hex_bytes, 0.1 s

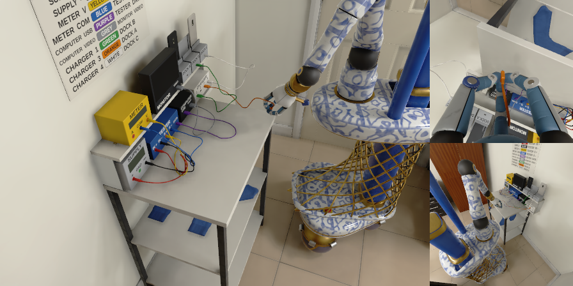R 180 833 1113, -42 82 39, -60 7 -80, 0, tips 0 -8 146, 6 8 145, -5 2 144. Base. Camera 1749, -3 67 74, 100 4 0

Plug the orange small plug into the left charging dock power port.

6FD8218548087076FBE3D800800800800800800800800800800800800
